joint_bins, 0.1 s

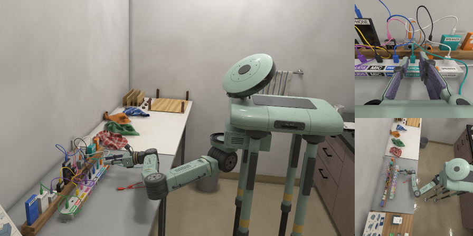R joints -45 82 99 125 0 -82 89, 830 -124 900, 98 1 -22, 1 -100 0, 25. Torso joints 618. Base. Camera 281 1556 1734, 10 -94 -31, -99 -12 4

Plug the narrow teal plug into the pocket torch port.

134 131 113 130 103 114 134 53 128 128 128 128
